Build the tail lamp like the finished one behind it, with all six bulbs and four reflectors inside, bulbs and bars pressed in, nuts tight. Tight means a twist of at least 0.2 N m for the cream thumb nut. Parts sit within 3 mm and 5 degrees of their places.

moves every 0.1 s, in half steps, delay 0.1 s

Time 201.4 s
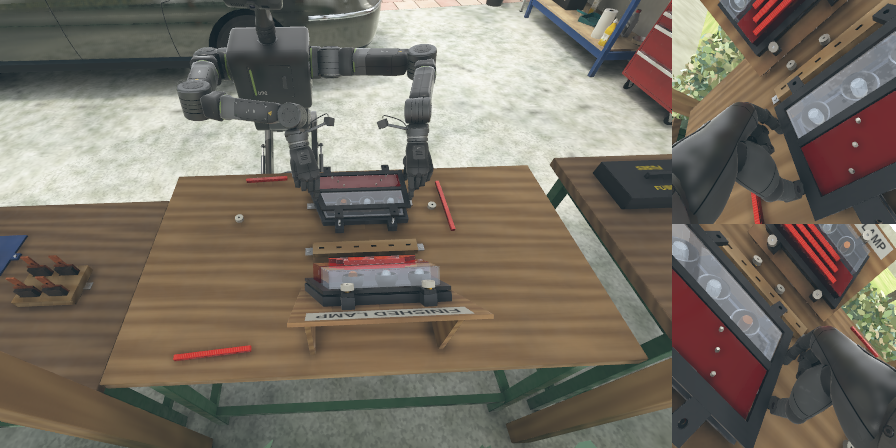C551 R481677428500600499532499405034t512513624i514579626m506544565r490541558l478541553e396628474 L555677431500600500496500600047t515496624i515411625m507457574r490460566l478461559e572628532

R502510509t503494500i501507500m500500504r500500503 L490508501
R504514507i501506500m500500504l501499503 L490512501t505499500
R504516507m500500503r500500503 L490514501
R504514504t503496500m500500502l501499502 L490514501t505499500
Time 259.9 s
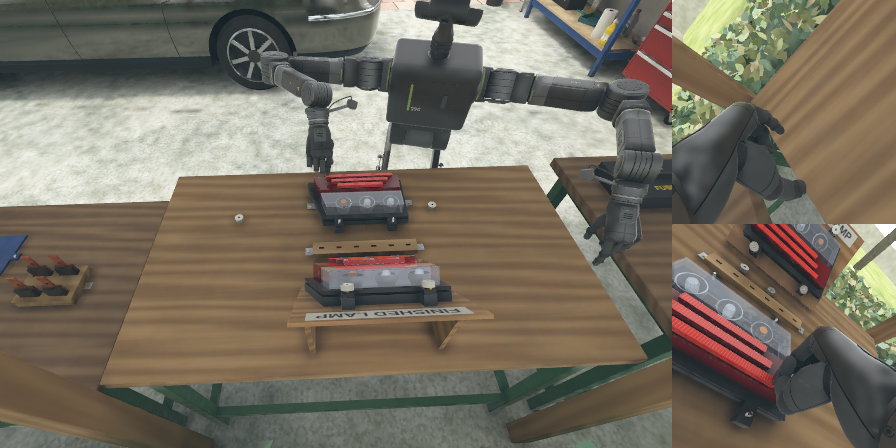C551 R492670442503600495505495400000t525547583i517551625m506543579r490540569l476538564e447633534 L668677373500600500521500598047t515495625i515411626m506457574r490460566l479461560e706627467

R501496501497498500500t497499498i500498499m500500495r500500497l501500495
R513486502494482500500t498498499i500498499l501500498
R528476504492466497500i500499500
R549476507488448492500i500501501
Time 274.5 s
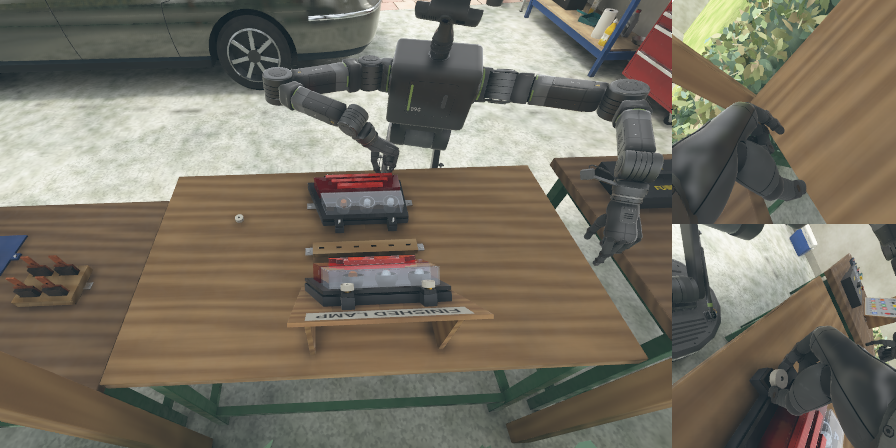C551 R540683455508596475596500530013t515526624i515565626m507545563r490542556l478542551e453634504 L668677373500600500521500598047t515495625i515411626m506457574r490460566l479461560e706627468

Rt500497500i500502500
Rt500496500i500504500
Rt500498500i500504500m500499503r500499502l500499501
Rm500500506r500497503l501497503
Rm500498507r500498506l501498505
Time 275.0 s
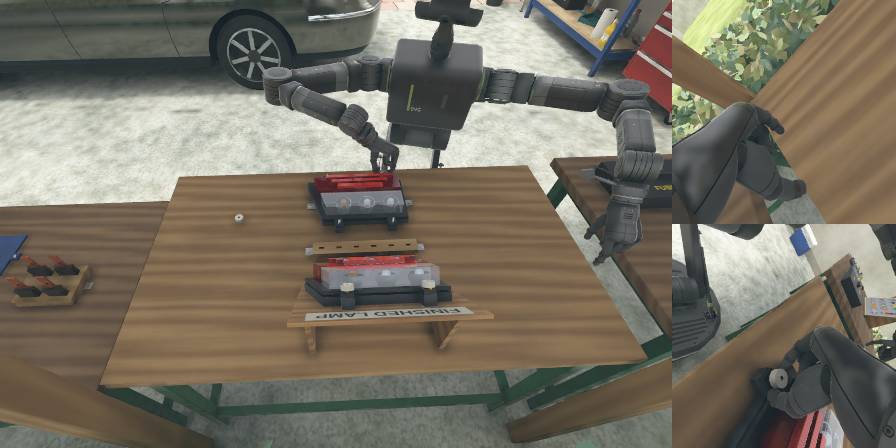C551 R540683454508596475596500529018t515524624i515569626m507544566r490541558l478540552e453634504 L668677373500600500521500598047t515495625i515411626m506457574r490460566l479461560e706627468

Rm499500506r500499504
Rm500500502r500500503
Rm500500502r500500502l500500502
Rm500500502r500500502
Rr500500502l500500502
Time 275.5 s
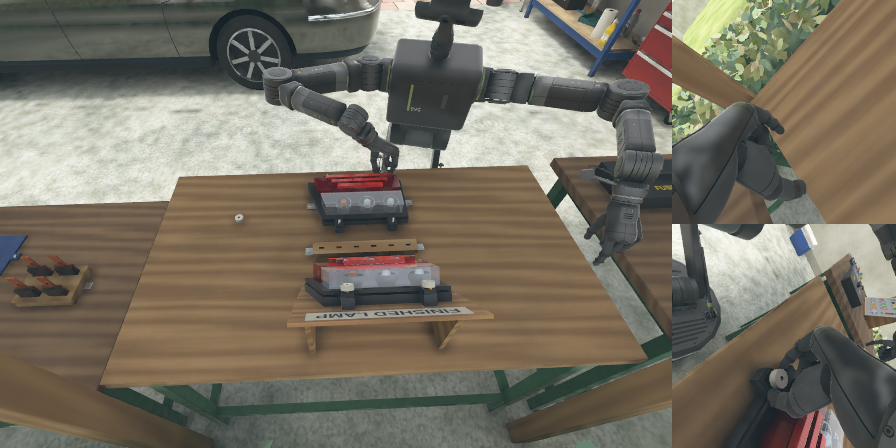C551 R540683455508596475596500530018t515524624i515570626m506543572r490540564l478539558e453634504 L668677373500600500521500598047t515495625i515411626m506457574r490460566l479461560e706627468

Rm500500502r500500502
R500488506t500498500i500502500r500500502l501500502
R500468508r500500502
R504444504497504500500e500472506
R513426494493508498500
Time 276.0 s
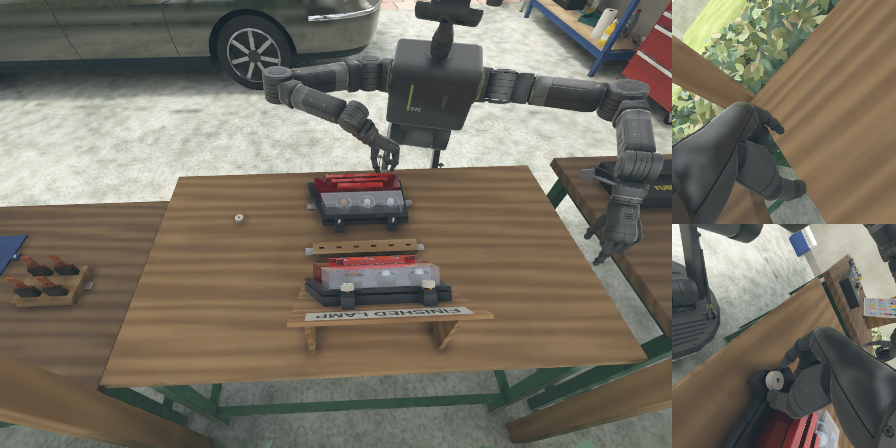C551 R540677455508596474596500529020t515522624i515572626m507543574r490540566l479539559e453631505 L668677373500600500521500598047t515495625i515411626m506457574r490460566l479461560e706627468

R519428461489512497500
R515446416489514497500
R510470380490514498500e534484436
R505486366490514498500e540490431
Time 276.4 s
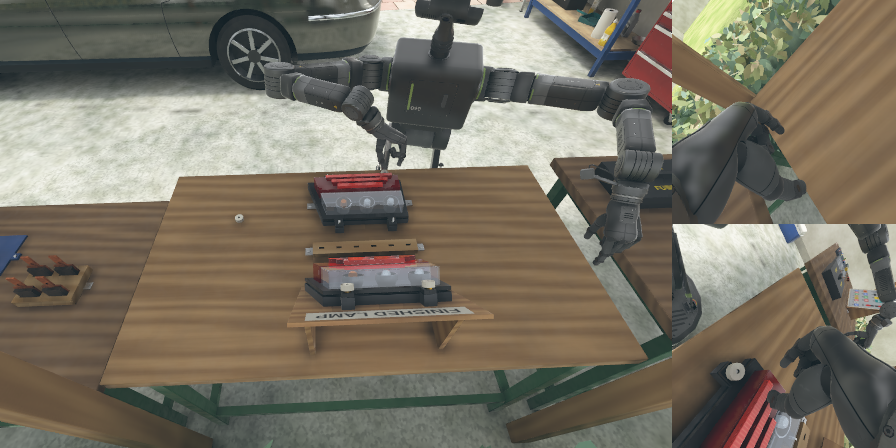C551 R543666440507594467598500520021t515522624i515572626m507543574r490540566l479539559e457626497 L668677373500600500521500598047t515495625i515411626m506457574r490460566l479461560e706627467

R503498367490512498500e543500431
R501504367490510498500e546504434
R499514368490510498500
R498522367490510498500
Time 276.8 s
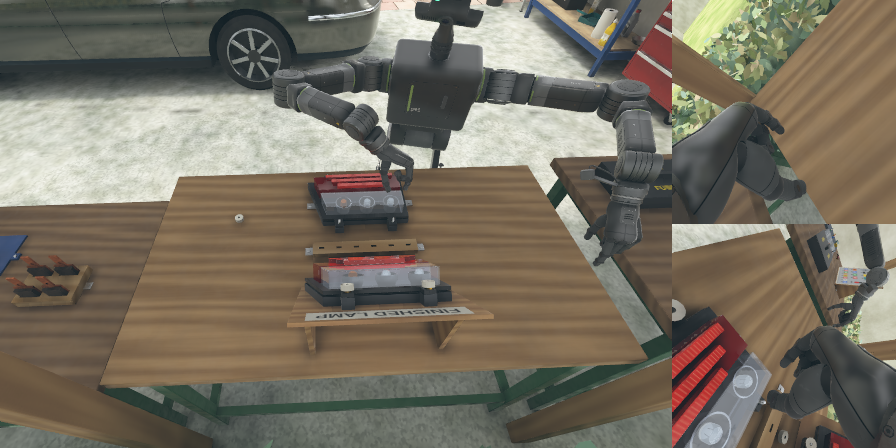C551 R544667413505592462599499513021t515522624i515572626m507543574r490540566l479539559e466627483 L668677372500600500521500598047t515495625i515411626m506457574r490460566l479461560e706627468

R495534370492510500500e560528432
R493540371492508500500e565528435
R492550378492508500500e569534440
R491558389492508500500
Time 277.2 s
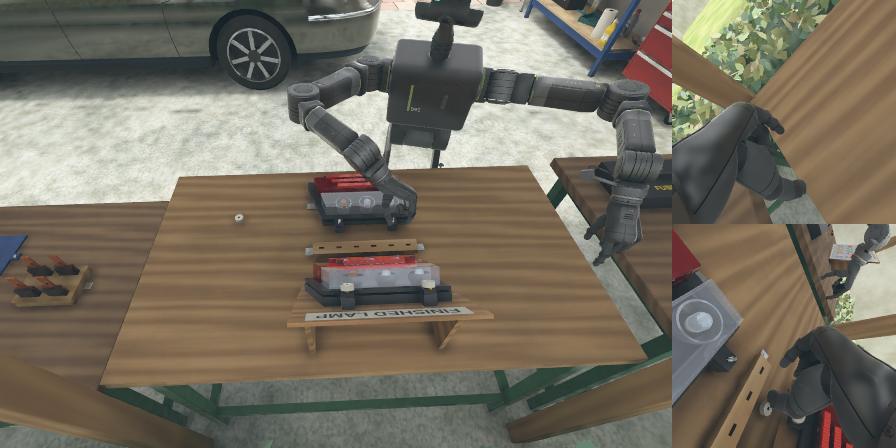C551 R543675387504590458600499507021t515522624i515572626m507543574r490540566l479539559e479633470 L668677372500600500521500598047t515495625i515411626m506457574r490460566l479461560e706627468

R489560410493506501500
R489560434
R492544459
R495522483
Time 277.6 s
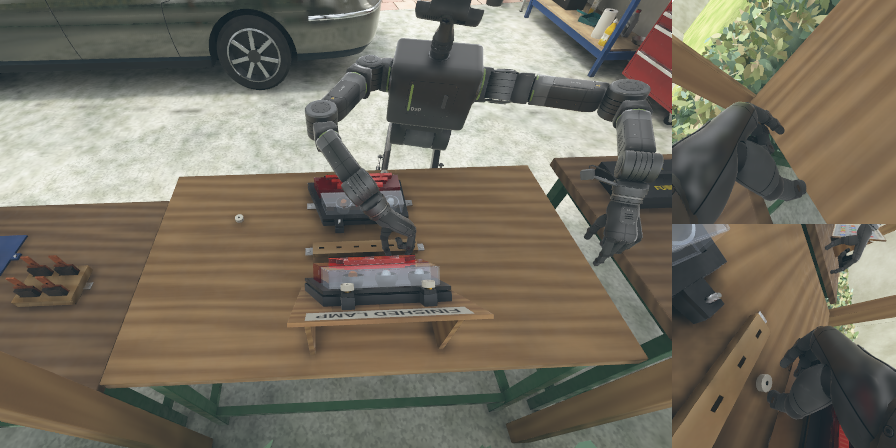C551 R541686372502590455600500504021t515522624i515572626m507543574r490540566l479539559e491641463 L668677372500600500521500598047t515495625i515411626m506457574r490460566l479461560e706627468

hold
hold
hold
R499510501
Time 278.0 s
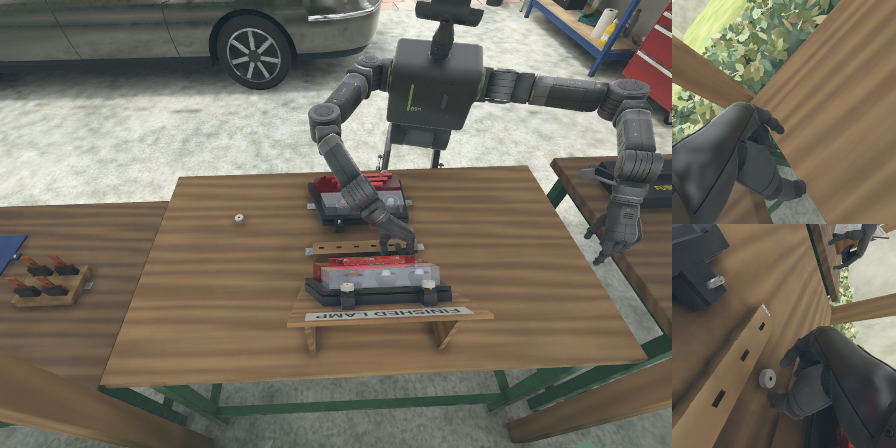C551 R541687372502589455600500504021t515522624i515572626m507543574r490540566l479539559e491641462 L668677373500600500521500598047t515495625i515411626m506457574r490460566l479461560e707627468

R499522501499502501500
R498528504
R498522504
R498512504
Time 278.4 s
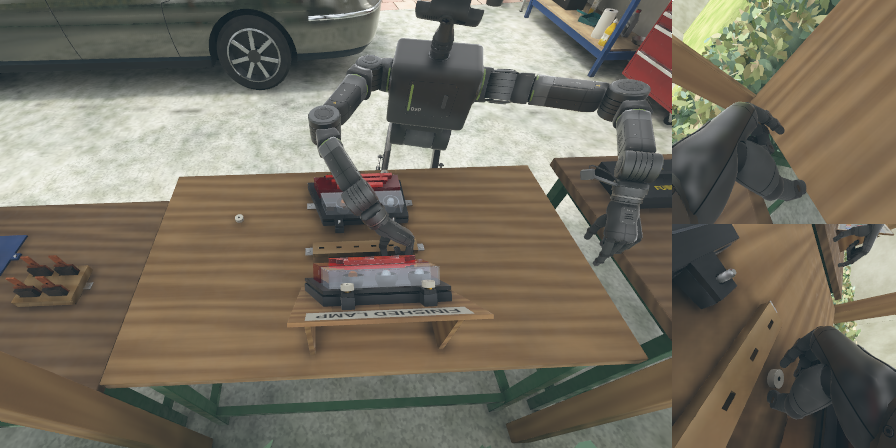C551 R541692372501589454600501504021t515522624i515572626m507543574r490540566l479539559e491644463 L668677372500600500521500598047t515495625i515411626m506457574r490460566l479461560e706627468

hold
hold
Rt500504500i500496500
Rt500509500i500491500
Rt500503499i500497499
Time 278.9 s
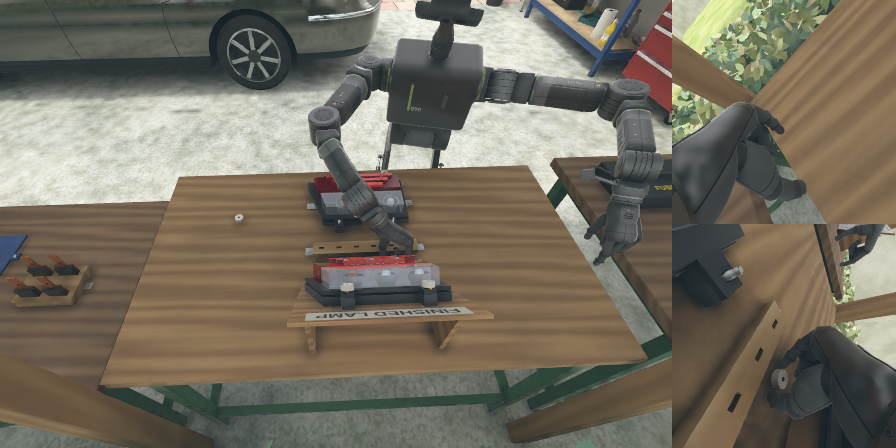C551 R541692372501589454600500504018t515523624i515571626m507543574r490540566l479539559e491644463 L668677373500600500521500598047t515495625i515411626m506457574r490460566l479461560e706627468

Rt500509498i501490497m500500499r500500499l500500499
Rt501515496i502484495m500500497r500500497l500500497
R499498501t501513497i502487497l501500497
R499496501t501508499i501493499m500500497r500500497
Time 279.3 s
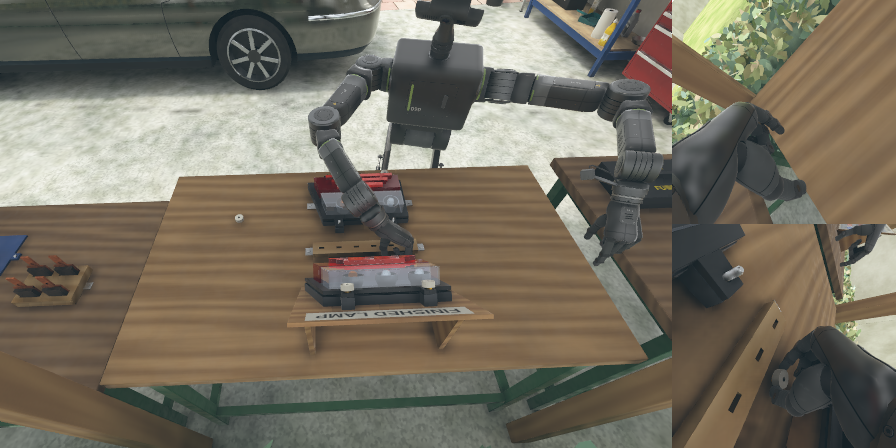C551 R541692372501589454600500504010t515529624i515564624m507543572r490540564l479539558e491644463 L668677373500600500521500598047t515495625i515411626m506457574r490460566l479461560e706627468

R499490501i501494499m500500497r500500497l501501497
R500482506m500500497
R501468518m500500497r500500497e483476508
R499456541t501507498m500500497r500501497l500500498
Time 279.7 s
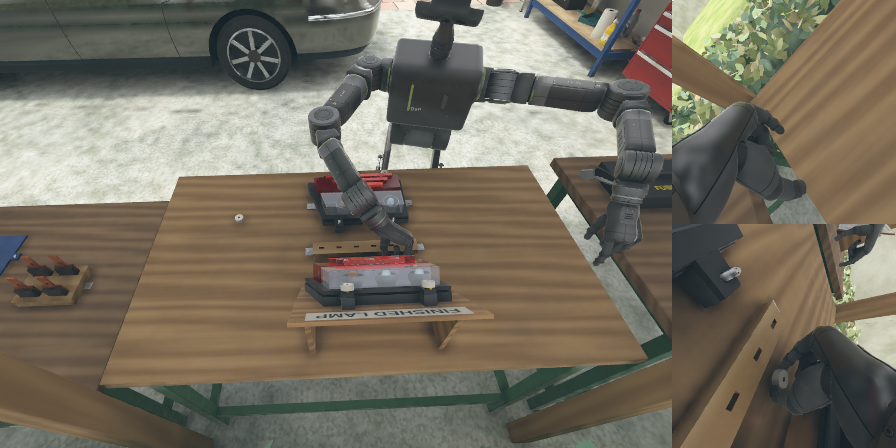C551 R541690372501589454600500504010t515529624i515565625m507543568r490540561l479540555e490642463 L668677372500600500521500598047t515495625i515411626m506457574r490460566l479461560e706627468

R498448572
R500448600m500500497r500501498l500501498
R502452618e421458564
R503460619t501509498i501491498m500501498r500501498l500501499e430462563
